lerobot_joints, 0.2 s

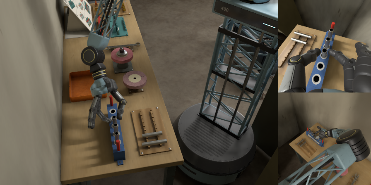R joints 52 78 34 82 19 40 -34, 771 -176 974, 28 69 -67, 93 -37 1, 24, tips 0 -25 175, 30 102 173, 0 22 177, -30 103 172. Torso joints 792. Camera 1247 427 1884, -51 -48 -71, -68 73 -1
{"j1.pos": 52.5, "j2.pos": 78.0, "j3.pos": 34.3, "j4.pos": 82.2, "j5.pos": 18.8, "j6.pos": 40.3, "j7.pos": -34.1, "grip.pos": 15, "thumb_x.pos": 0.0, "thumb_y.pos": -24.8, "thumb_z.pos": 174.7, "index_x.pos": 30.3, "index_y.pos": 102.2, "index_z.pos": 172.9, "middle_x.pos": 0.0, "middle_y.pos": 22.0, "middle_z.pos": 177.3, "ring_x.pos": -30.3, "ring_y.pos": 102.6, "ring_z.pos": 172.3, "t1.pos": 792.3}

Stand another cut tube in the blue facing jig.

{"j1.pos": 52.9, "j2.pos": 75.9, "j3.pos": 34.4, "j4.pos": 83.9, "j5.pos": 18.6, "j6.pos": 40.4, "j7.pos": -33.9, "grip.pos": 17, "thumb_x.pos": 0.0, "thumb_y.pos": -25.8, "thumb_z.pos": 175.7, "index_x.pos": 30.3, "index_y.pos": 118.2, "index_z.pos": 161.9, "middle_x.pos": 0.0, "middle_y.pos": 22.9, "middle_z.pos": 178.0, "ring_x.pos": -30.3, "ring_y.pos": 120.7, "ring_z.pos": 160.3, "t1.pos": 792.4}
